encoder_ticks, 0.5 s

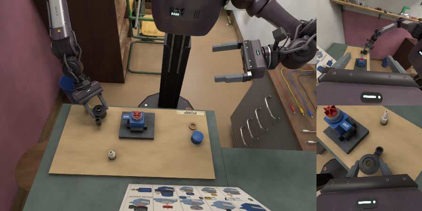R joints 89 87 -119 109 -31 10 -121, 455 -324 62, 38 45 -81, 77 -64 0, 57. L joints 47 60 -25 113 -62 40 -112, 447 95 393, -1 -96 -29, -99 -2 10, 110. Torso joints 802. Base. Camera 910 -61 783, -59 -1 -81, -10 99 6
3066,3037,692,3283,1699,2158,676,57,2585,2732,1765,3334,1338,2508,779,110,802,0,0,2048

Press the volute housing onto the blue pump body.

3100,3028,773,3504,1618,1804,1134,47,2586,2731,1763,3331,1337,2508,777,110,802,0,0,2048
